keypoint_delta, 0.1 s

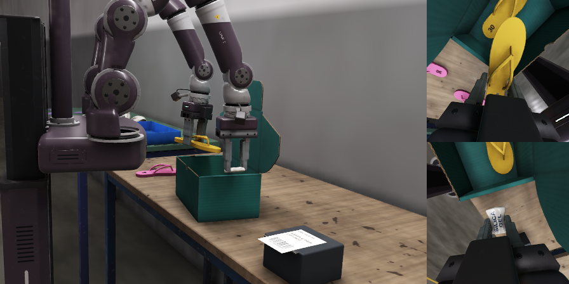R 64 256 1099, 2 100 0, 97 -2 23, 31. L -55 252 1397, -10 99 -6, -65 -11 -75, 46. Base. Camera 1204, 1 18 98, 100 -3 0

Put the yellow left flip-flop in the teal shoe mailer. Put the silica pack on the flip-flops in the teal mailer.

R494496512502499496492501501 L519502462494500512504500489 B500500500
